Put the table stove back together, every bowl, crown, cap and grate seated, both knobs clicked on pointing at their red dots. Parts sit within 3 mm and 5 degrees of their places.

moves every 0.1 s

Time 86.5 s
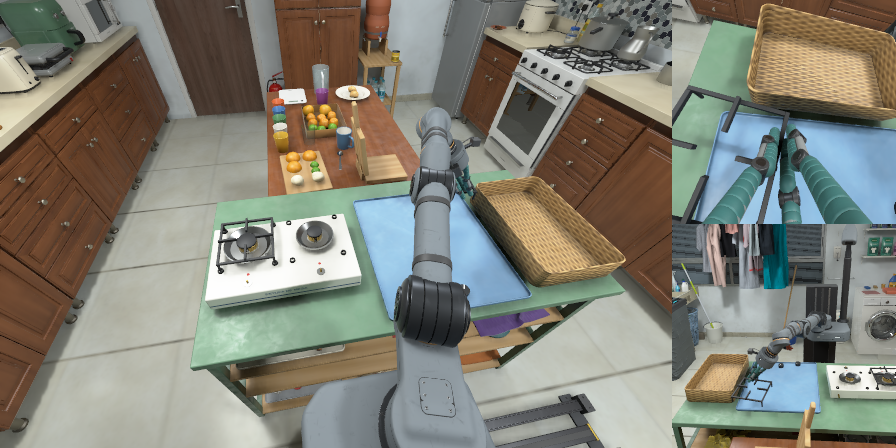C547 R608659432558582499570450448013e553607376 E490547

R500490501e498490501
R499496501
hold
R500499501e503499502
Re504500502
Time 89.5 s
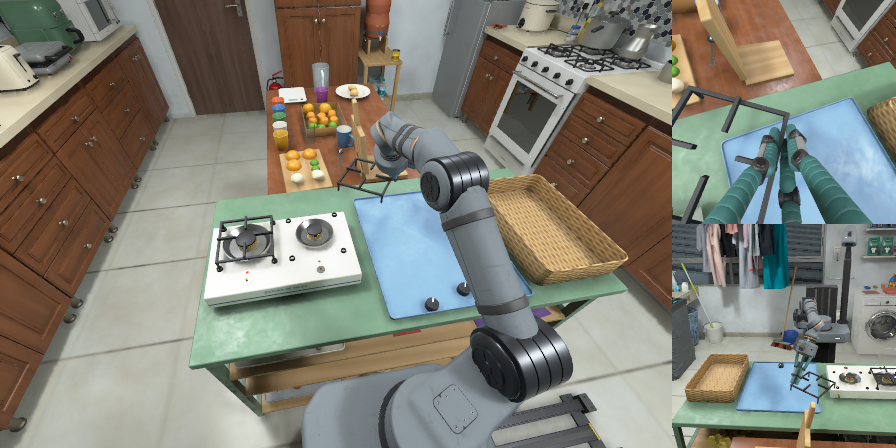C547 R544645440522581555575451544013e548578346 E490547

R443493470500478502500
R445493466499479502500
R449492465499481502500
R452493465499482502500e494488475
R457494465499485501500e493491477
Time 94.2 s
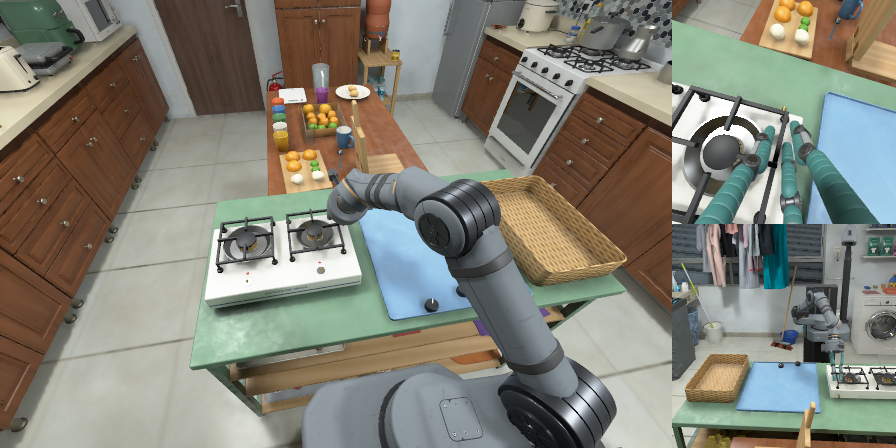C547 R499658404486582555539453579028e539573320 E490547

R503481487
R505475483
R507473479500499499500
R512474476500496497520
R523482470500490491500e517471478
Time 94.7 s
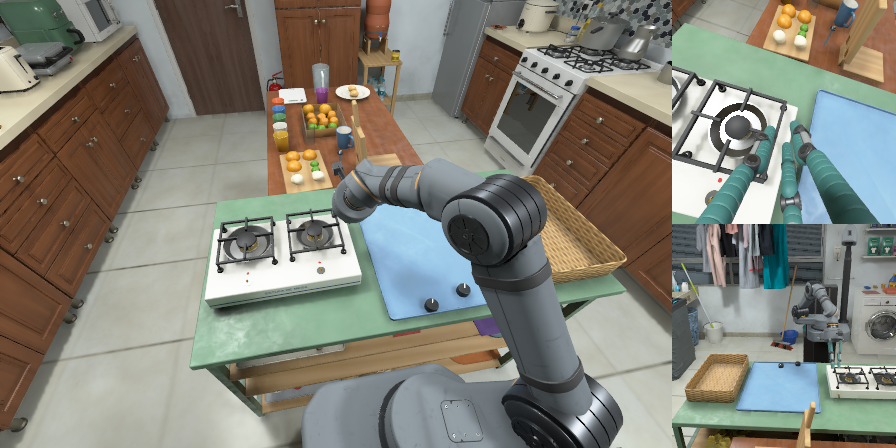C547 R504645394486582555535452580030e544563309 E490547

R534492466500485485500e520470478
R540501465500479480500e520475478
R542507465500475477500e519479480
R542510465500474476500e517484481
R542511466499474476500e516487482
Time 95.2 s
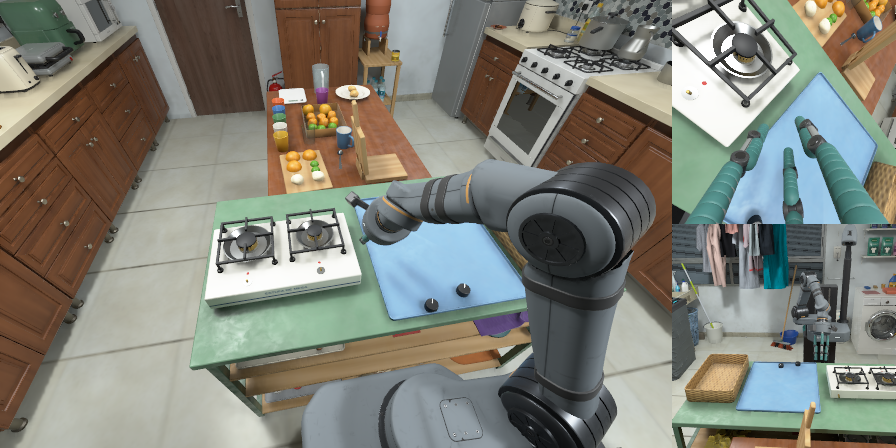C547 R525647375496585553480447583048e554551297 E490547

R541512467499474476500e516488484
R540513469499474478500e514491486
R535513473496477481500
R532512475492480483500
R526512478489482486500
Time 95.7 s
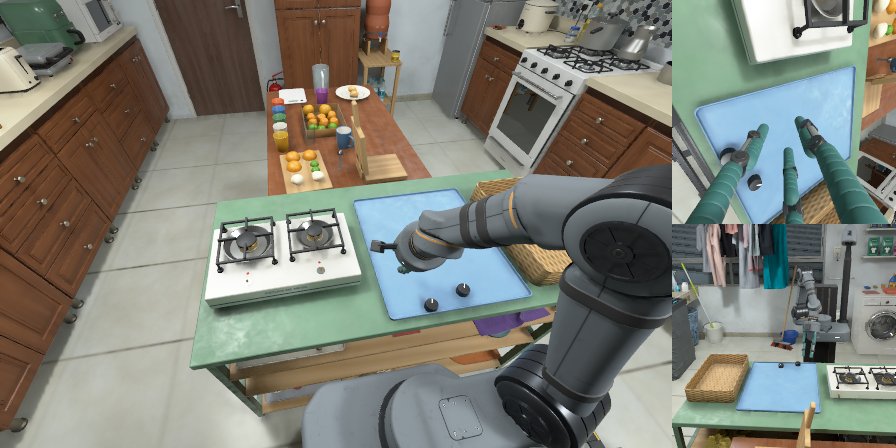C547 R544653360504588547432468566048e562546290 E490547

R523512480487483489500e508498502
R522511481485484492500e506500503
R521511481485484494500e505501505
R519511482485484495500e504501508
R519512483485483496500
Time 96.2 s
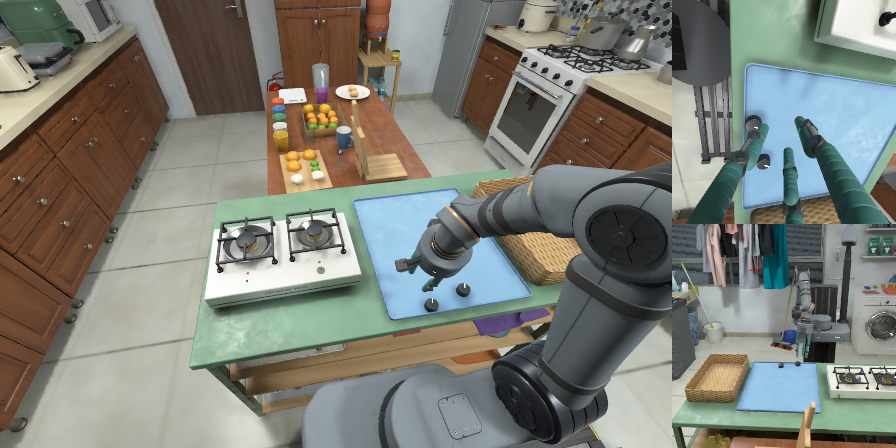C547 R555658349505597524412493547048e566545291 E490547

R517512484485484498500
R515513485485485500500
R511515488487487502500
R509516491489490502500
R505514495493494501500
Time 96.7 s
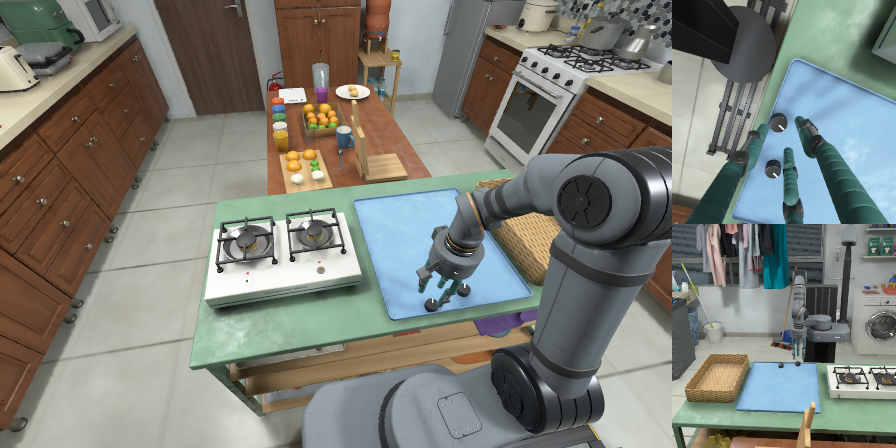C547 R562666343500600501404499527048e567548302 E490547

R502512498497497500500
R500508500
R500504500
hold
hold
hold
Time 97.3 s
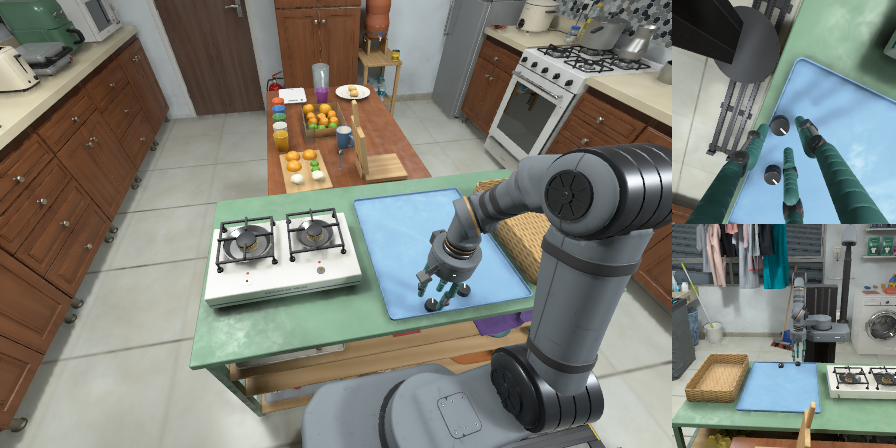C547 R562669342500600500403500525048e567550306 E490547

R502503498
R503506496
R503509496
R502511497
R501511499
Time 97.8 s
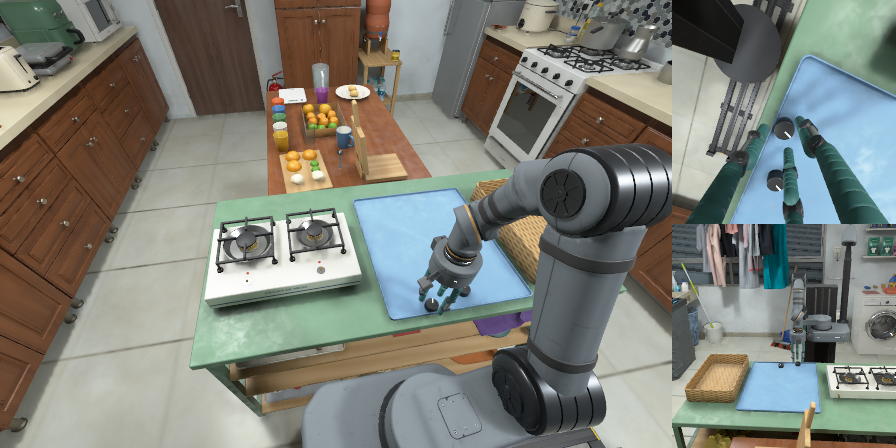C547 R563673341500600500403500525048e567551308 E490547

R500510500500500500476
R500508500
R500505500
hold
hold
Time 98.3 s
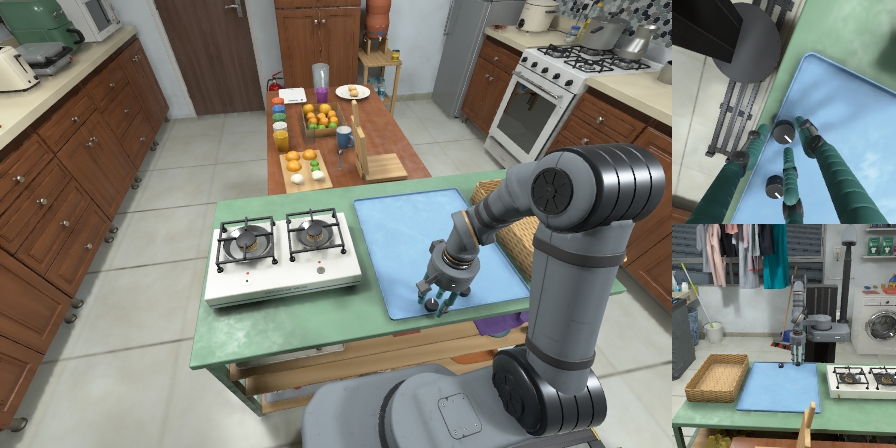C547 R563676341500600500403500525045e567552311 E490547

hold
hold
hold
hold
R500494500
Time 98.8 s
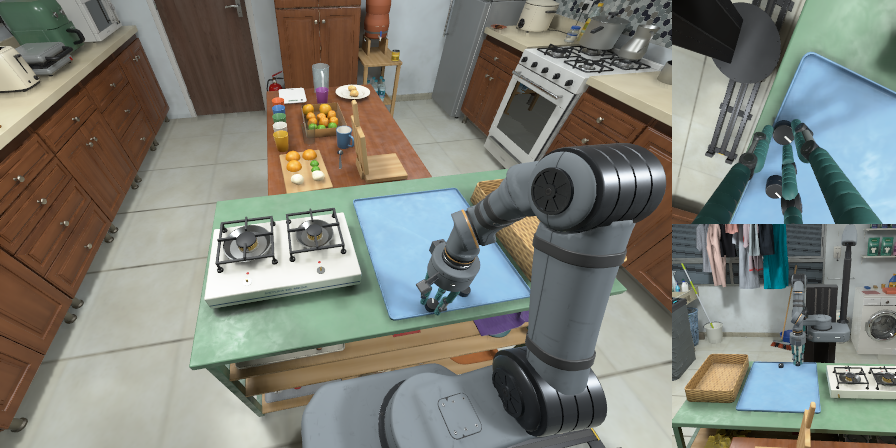C547 R563676341500600500403500525034e567552310 E490547

R499488500
R498481500
R493476500500499499500
R477475502500498499500
R461477504500497500500
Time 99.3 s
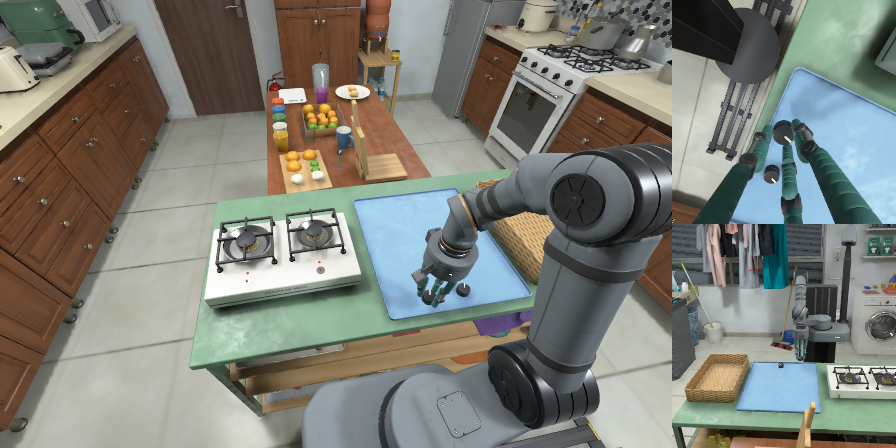C547 R557665342501600500403500523034e566548303 E490547

R448481505500496500500
R441484505499495501500
R438486504499494501500
R438488504500493501500
R437489505500493501500
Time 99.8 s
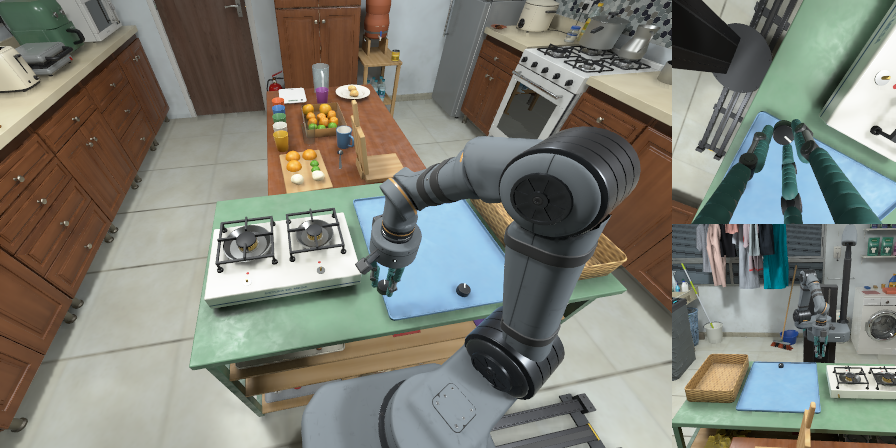C547 R525656344501600500401501513034e554546306 E490547

R437490505500493501500
R437490505499494501500
R438490505500494501500e465508515
R439491505500493501500e464510515
R438491504500493501500e461511515
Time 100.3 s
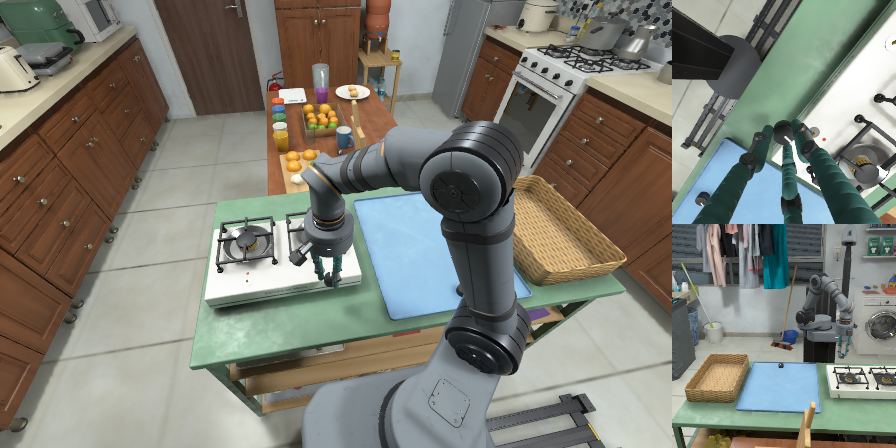C547 R491651347501600499400501500034e535550315 E490547

R438492506501493501500
R437493506501493501500
R437494505500493501500
R437494505500493501500
R438497505501494501500
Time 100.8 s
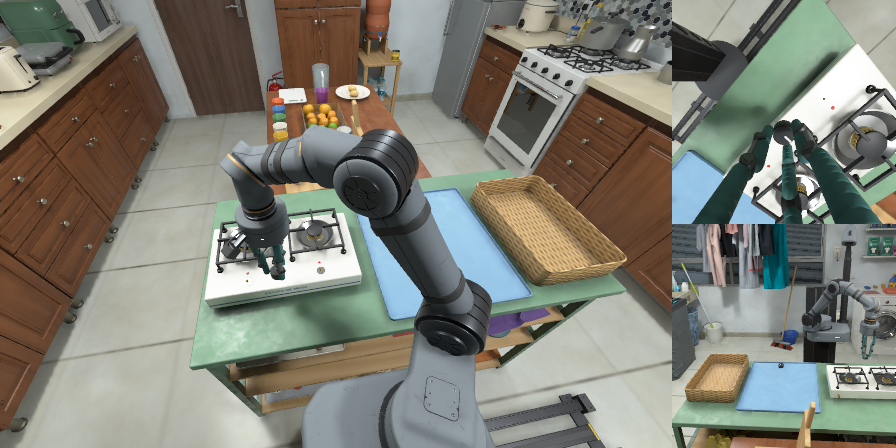C547 R457647350500600499401500488034e510557323 E490547

R441500505501495501500
R452505504501496501500
R465510503501497501500
R482512502
R494511501
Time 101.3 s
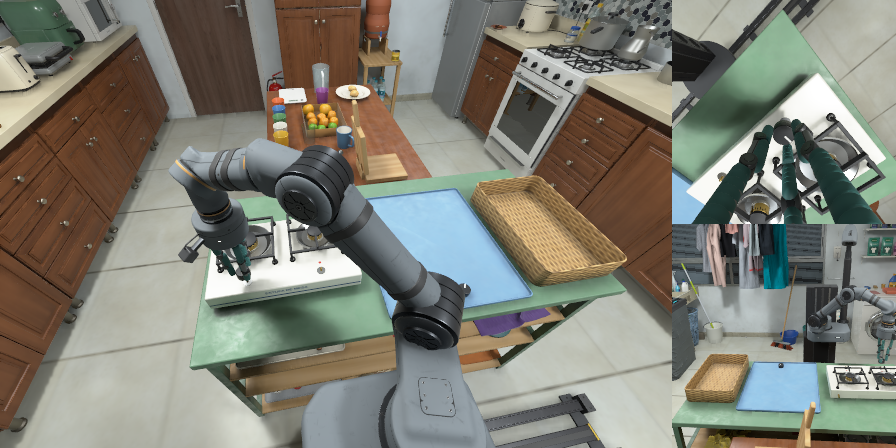C547 R438652352500600500402500482034e490565327 E490547

R500508501
R501505501
R501502500
hold
hold
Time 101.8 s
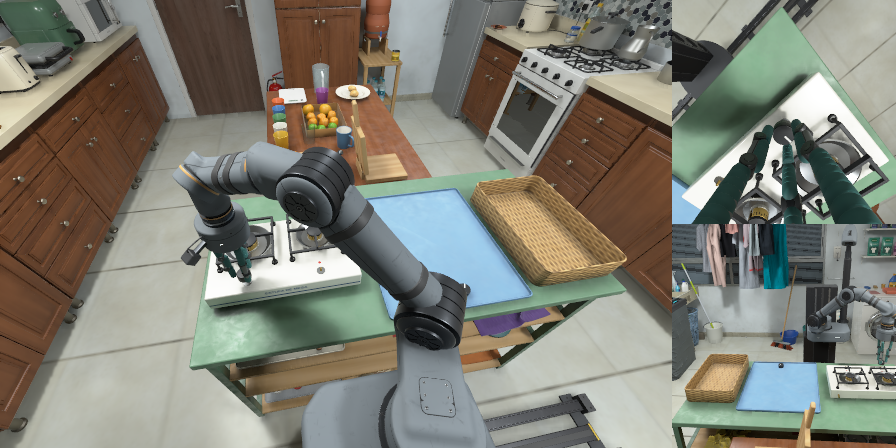C547 R438653352500600500402500482034e490566328 E490547

hold
R500506501
R500511502500501500500
R500512501
R500509500500501500500
R500506500
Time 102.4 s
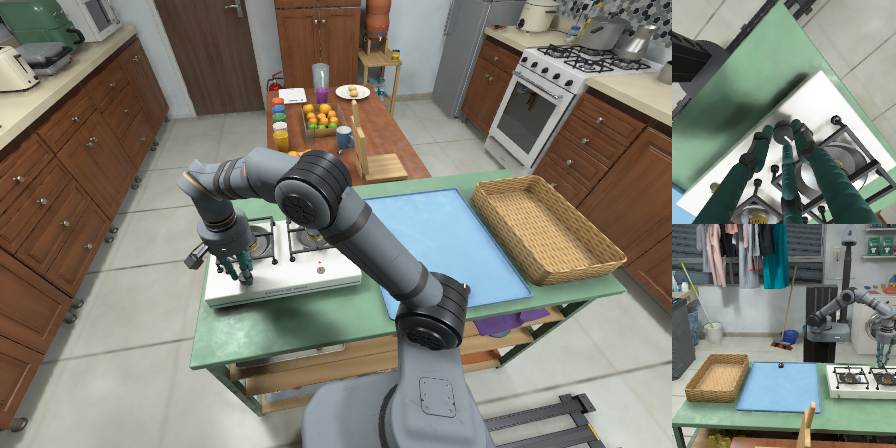C547 R438658352500600500401500483034e489568328 E490547

R500505500
R500505500
R500504500
R500502500
hold
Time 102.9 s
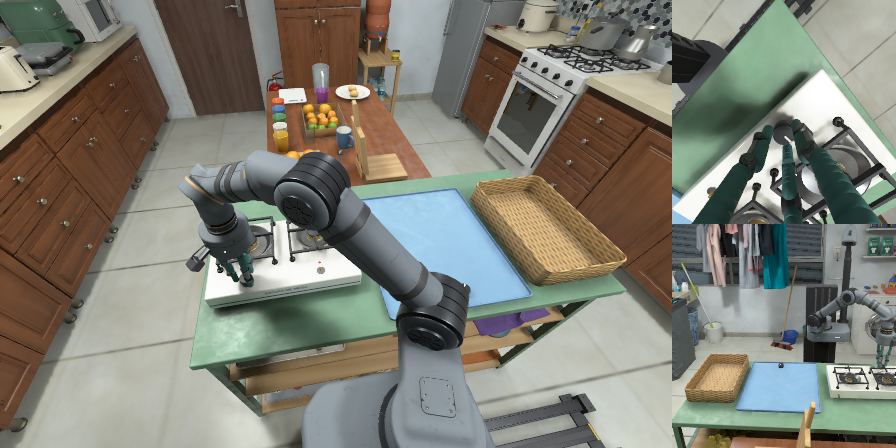C547 R438660352500600500401500484034e489568328 E490547

hold
R500502500
R500505500
R500506500
R500509500
R500511500
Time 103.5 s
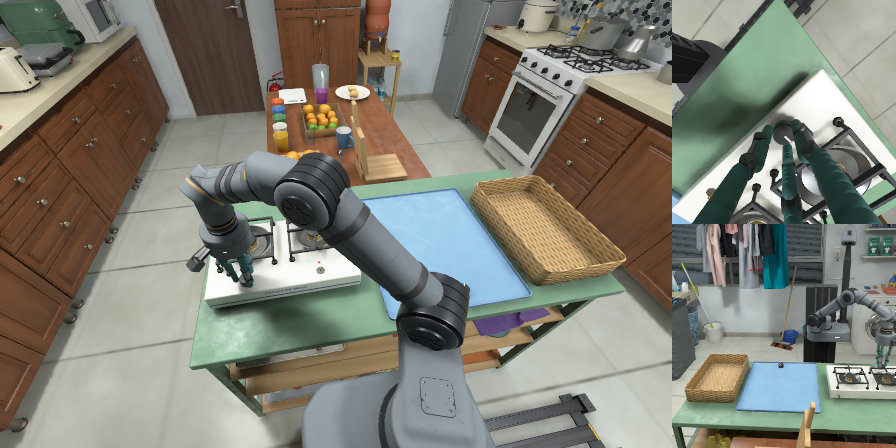C547 R438660353499600500401499484034e488569329 E490547

R500513500
R500514500
R500515500
hold
hold
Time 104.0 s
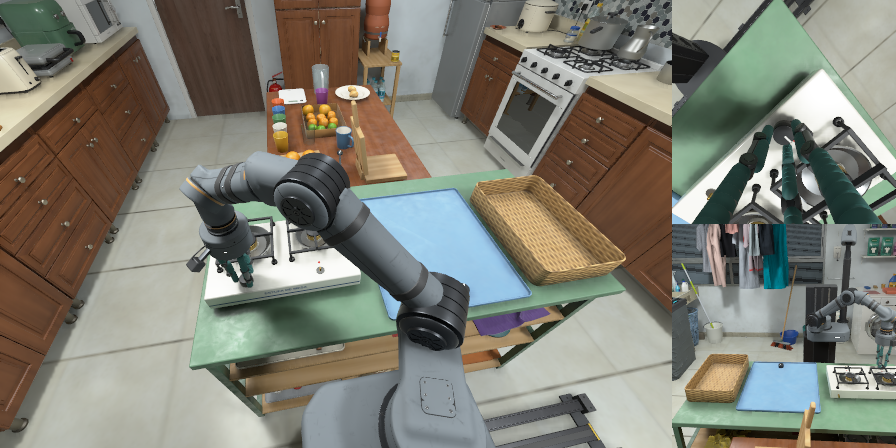C547 R437661353499600500401499484034e488569329 E490547

R500510500
R500507499
R500503499
R500501499
R500500499
R500499499
